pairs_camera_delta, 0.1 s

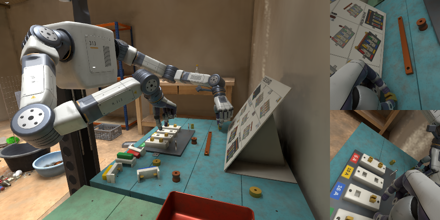R -7 63 735, 7 96 29, 53 -28 80, 14, tips 15 26 124, 15 67 126, 6 44 72, -10 41 64, -22 40 57. L 273 70 890, 5 97 25, -7 -25 97, 3, tips 15 -33 124, 16 -57 125, 6 -44 72, -10 -40 64, -21 -39 58. Base. Camera 1138, -5 -97 -25

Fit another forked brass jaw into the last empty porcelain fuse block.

R: position x=-23 y=+11 z=-53 rotation rx=+0.0 ry=+14.7 rz=+4.9 grip=-1 thumb thumb_x=+0 thumb_y=+1 thumb_z=+0 index index_x=+0 index_y=+0 index_z=+0 middle middle_x=+0 middle_y=+0 middle_z=+1 ring ring_x=+0 ring_y=+0 ring_z=+1 little little_x=+0 little_y=+0 little_z=+2 | L: position x=-16 y=-29 z=-12 rotation rx=+0.1 ry=+1.5 rz=+0.4 grip=-3 thumb thumb_x=+1 thumb_y=-10 thumb_z=-2 index index_x=+1 index_y=+8 index_z=-3 middle middle_x=+0 middle_y=+0 middle_z=-3 ring ring_x=+0 ring_y=+0 ring_z=-3 little little_x=+1 little_y=+0 little_z=-2 | base forward=+0 left=+0 turn_left=+0.0
